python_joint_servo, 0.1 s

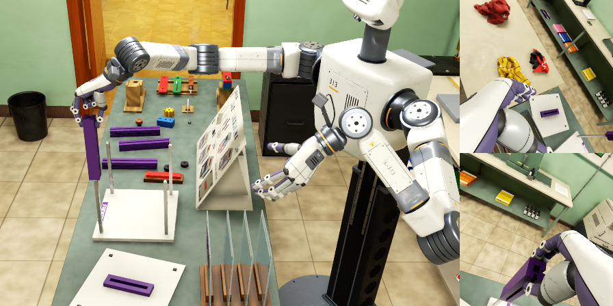R joints 89 29 -64 58 43 -84 63, 776 -289 410, 15 11 -98, 79 -62 5, 25, tips 15 26 125, 24 64 126, 6 66 125, -10 43 56, -21 40 53. L joints 58 52 -27 128 62 -89 124, 530 174 463, 37 -79 -49, -72 -57 39, 96, tips 15 12 123, 21 -106 124, 4 -106 125, -13 -107 122, -28 -104 102. Torso joints 781. Base. Camera 1145 944 1134, -47 -70 -54, -85 53 5
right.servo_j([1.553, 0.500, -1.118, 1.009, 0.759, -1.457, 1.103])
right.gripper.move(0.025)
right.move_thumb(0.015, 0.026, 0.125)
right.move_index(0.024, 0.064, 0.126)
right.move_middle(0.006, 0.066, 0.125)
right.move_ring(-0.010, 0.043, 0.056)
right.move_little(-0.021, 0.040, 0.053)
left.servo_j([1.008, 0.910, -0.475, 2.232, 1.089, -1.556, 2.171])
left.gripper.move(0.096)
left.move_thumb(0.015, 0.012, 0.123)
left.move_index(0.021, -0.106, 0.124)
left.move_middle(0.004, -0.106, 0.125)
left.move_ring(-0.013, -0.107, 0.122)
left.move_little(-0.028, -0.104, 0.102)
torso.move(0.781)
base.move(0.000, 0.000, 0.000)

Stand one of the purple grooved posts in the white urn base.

right.servo_j([1.508, 0.519, -1.113, 1.036, 0.751, -1.430, 1.125])
right.gripper.move(0.010)
right.move_thumb(0.016, 0.045, 0.120)
right.move_index(0.022, 0.055, 0.123)
right.move_middle(0.006, 0.058, 0.122)
right.move_little(-0.021, 0.040, 0.054)
